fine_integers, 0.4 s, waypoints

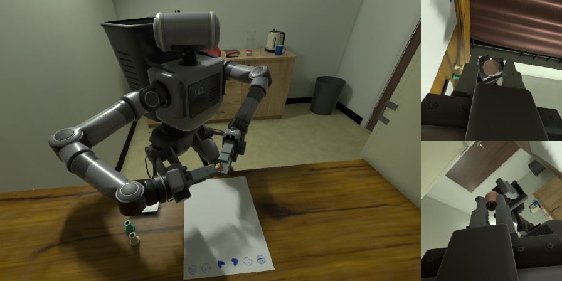R 447 -351 121, 38 92 -8, -49 13 -86, 15. L 460 -306 119, 35 -94 0, 0 0 100, 38. Camera 699 -664 517, -51 63 -58, 79 62 -1
44704,-35131,12139,-14802,7314,1019,1536,45980,-30577,11925,15508,2836,2800,3776

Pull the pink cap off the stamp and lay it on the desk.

44669,-35207,12106,-14801,7313,1019,2,45995,-30511,11930,15499,2857,2775,0
